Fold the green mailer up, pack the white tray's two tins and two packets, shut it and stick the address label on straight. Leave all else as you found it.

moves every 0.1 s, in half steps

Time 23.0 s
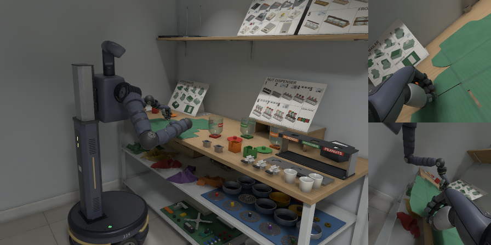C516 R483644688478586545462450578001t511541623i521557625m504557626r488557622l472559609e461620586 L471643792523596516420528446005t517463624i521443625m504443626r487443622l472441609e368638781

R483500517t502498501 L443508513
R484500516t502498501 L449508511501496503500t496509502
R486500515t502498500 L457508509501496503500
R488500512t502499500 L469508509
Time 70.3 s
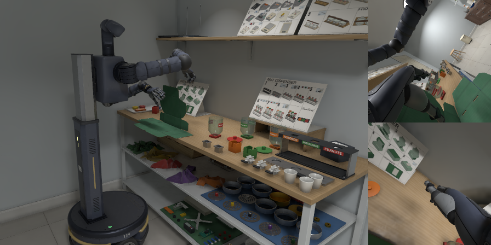C516 R505568767491599494580511559000t565595580i523580605m505584611r487578606l469568591e503528676 L461598732562572468474556578096t516512622i521396625m504394626r488393622l472395602e357609782

R500460500e500460500 L500460500e498460499
R500460500e500458500 L500458500e498460499
R500460500e500458500 L500458500e500460500
R500464500e500462500 L498464499e497462498
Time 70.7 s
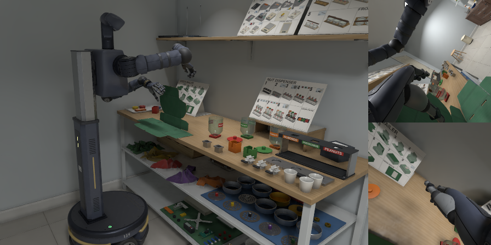C516 R505559767491599494580511559000t565595580i523580605m505584611r487578606l469568591e503519676 L461589732562572468474557578096t516512622i521396625m504394626r488393622l472395602e357600782

R500474500e502468501 L498474499e493464496
R500486500e500482500 L500488500e495478497
R501496498
hold
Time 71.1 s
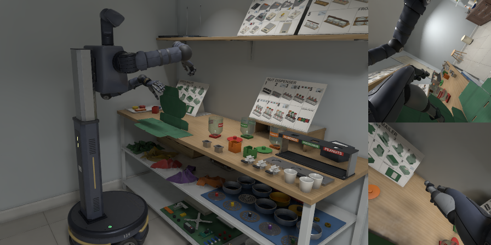C516 R505557767491599494580511559000t565595580i523580605m505584611r487578606l469568591e503515676 L461587732562572468474557578096t516512622i521396625m504394626r488393622l472395602e356595782

hold
hold
hold
Rt502498501i500501502
Rt511480513i499506511m500503503r500501502l500501501 L500498500
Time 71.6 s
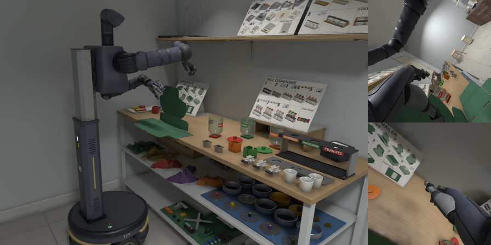C516 R505557767491599494580511559000t566594581i523581606m505584612r487578606l469568591e503515675 L461587732562572468474557578096t516512622i521396625m504394626r488393622l472395602e356595782

Rt507449532i499516519m500508508r500508508l501505507
Rt480421541i498522515m499514510r501518513l502517514
Rt443415530i499515507m499518510r501521512l503530511
Rt450440513r501516507l503527504
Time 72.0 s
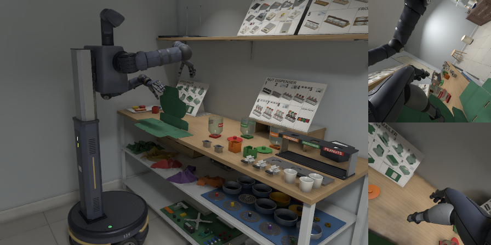C516 R505557767491599494580511559067t551519624i521603624m504599623r487596619l470588605e503515675 L461587732562572468474557578096t516512622i521396625m504394626r488393622l472395602e356595782

Rt466469499i500502500l502514498
Rt488488497m500502501r500505500l501504498
Rt493495498m500501500l500503498
hold
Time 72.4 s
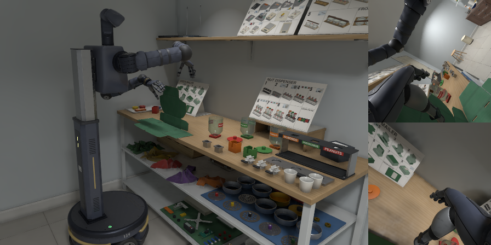C516 R505557767491599494580511559096t516488623i521606624m504606625r488606621l472600604e503515675 L461587732562572468474557578096t516512622i521396625m504394626r488393622l472395602e356595782

Rr500501500 B497500500
B487500497
B472500492
B459500489
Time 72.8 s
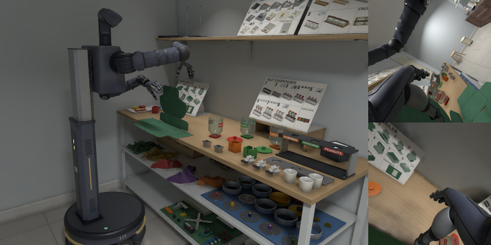C516 R501558761491599494581511557096t515488623i521606624m504607625r488607621l472601604e498515670 L456587727561572467475557578096t516512622i521396625m504394626r488393622l472395602e352595778

B452501487
B453501487
B462500490
B477500495
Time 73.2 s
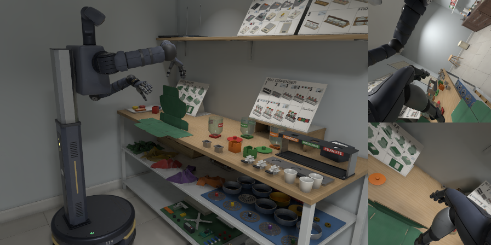C516 R487556743492600495583510555096t515488623i521605624m504607625r488607621l472601604e482515654 L441586711561572466478556580096t516512622i521396625m504394626r488393622l472395602e341595767

hold
hold
hold
hold
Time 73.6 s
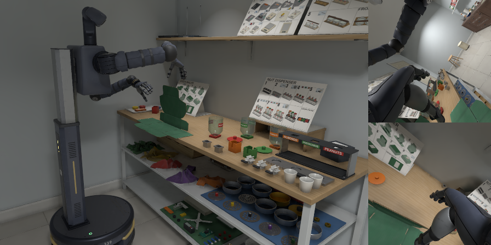C516 R488557744491599494583511554096t515488623i521605624m504607625r488607621l472601604e481515652 L442587712560572465478557579096t516512622i521396625m504394626r488393622l472395602e340595766

hold
hold
hold
hold
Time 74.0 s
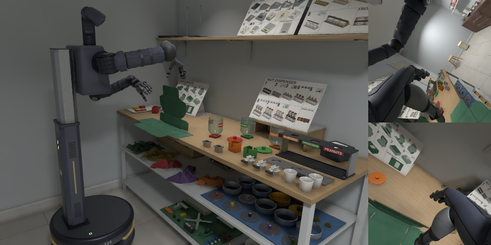C516 R488557744491599494583511554096t515488623i521605624m504607625r488607621l472601604e481515652 L442587711560572465478557580096t516512622i521396625m504394626r488393622l472395602e340595766

hold
hold
hold
hold
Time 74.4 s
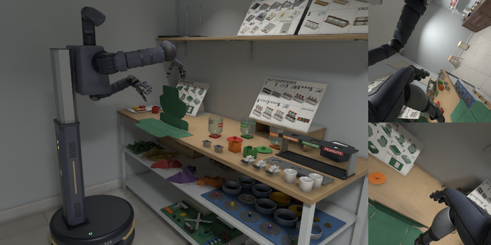C516 R488557744491599494583511554096t515488623i521605624m504607625r488607621l472602604e481515652 L442587711560572465478557580096t516512622i521396625m504394626r488393622l472395602e340595766

hold
hold
hold
hold
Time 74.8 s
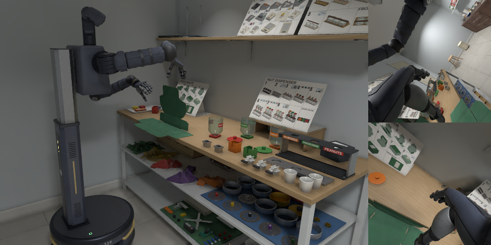C516 R488557744491599494583511554096t515488623i521605624m504607625r488607621l472602604e481515652 L442587711560572465478557580096t516512622i521396625m504394626r488393622l472395602e340595766

hold
hold
R464502478493496508500 L512528523506498513500t499489502i500507501m500507500r500508500l501505503
R426504456488492516500 L523554544512496526500t499486502i500512501m500512500r500512500l501509505
R414506449487490518500 L526564550515496530500r500511500l501509505
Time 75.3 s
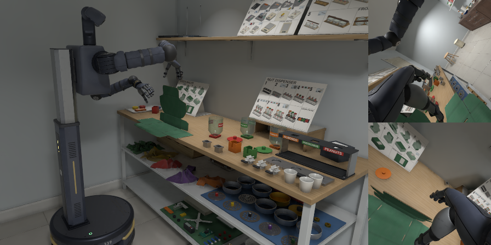C516 R480557739486598490581518556096t515488623i521605624m504607625r488607621l472602604e482515650 L444593716553579470472550582087t515504624i521404627m504400626r488400622l472400605e342593768

R414506449487490518500e504496486 L526564550515496530500m500504499r500504500l500503502
R413506450484490519500e503496488 L527564551515494530500i500499499m500504500r500504500l500503501
R416508450484490519500e502502492 L527564551516494528500t500495499i500498500m500501500
R416514450487490518500e504508489 L527564551517496529500t501484498i500505501m500504500
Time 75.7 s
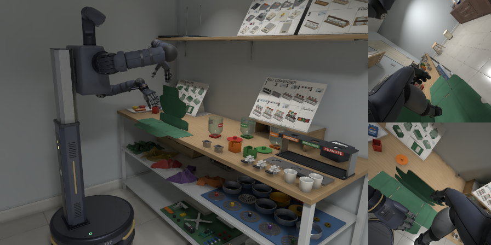C516 R460559727474594478573534560096t515488623i521605624m504607625r488607621l472602604e483515647 L449608728535592481459533585074t515496625i521407626m504407625r488407622l473406607e350590771

R419526452489488514500 L527564551516496531500t500502499i500501500m500501500
R437552457496490507500 L527564551515494530500t500493500i500507500m500505500
R453578465503492499500 L528564550516494528500t500510500i500498499m501500500l500501501
R463590468505492496500 L528566550516494528500m500499500
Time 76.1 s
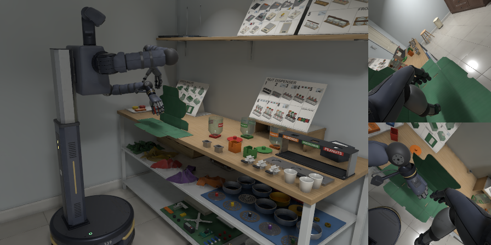C516 R446570718472592473567539564096t515488623i521605624m504607625r488607621l472602603e484521645 L455623740513599493451513586064t515490625i521412626m504410625r488408622l473406607e362586772

R466592471507492492500 L527564549514496527500t500508499m500498500
R469594470511492490500e507542485 L527554537510500515500l500499500
R473592467514490488500 L528542524505502503500l500499500
R477586461520488486500 L527538516503504499500
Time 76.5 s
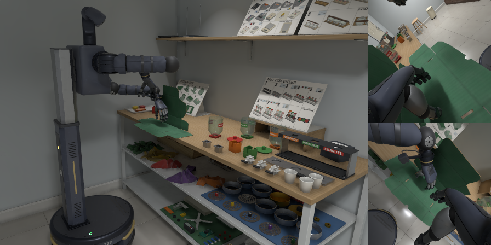C516 R440591711481596479565528571096t515488623i521605624m504607625r488607621l472602603e485531642 L460635749500600500449500586075t515498624i521409625m504408625r488408622l473406608e373583768

R483580455524488484500 L527536514501504498500
R488576453527488481500l500502499 L518532509
R489574456527486481500 L505528503
R487574455527486481500e489564444 L500526500
